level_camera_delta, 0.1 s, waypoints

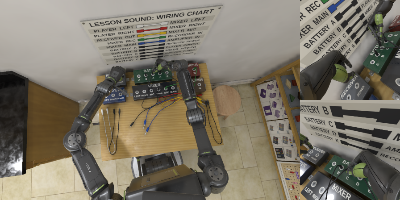R 23 1025 418, -53 78 -32, -29 18 94, 0, tips 14 42 126, 16 54 126, 6 45 65, -10 42 58, -21 41 53. L -171 996 382, 11 96 27, -34 29 -89, 6, tips 15 -32 124, 15 -62 126, 6 -43 74, -10 -40 66, -22 -39 60. Base. Camera 1965, 0 98 21, 100 0 0

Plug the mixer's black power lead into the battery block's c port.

R501500500499500499500t501513496i502488496m500500499r500500500l500500500 L500500500499501499501t500500500i500500500m500500500r500500500l500500499 B500500500
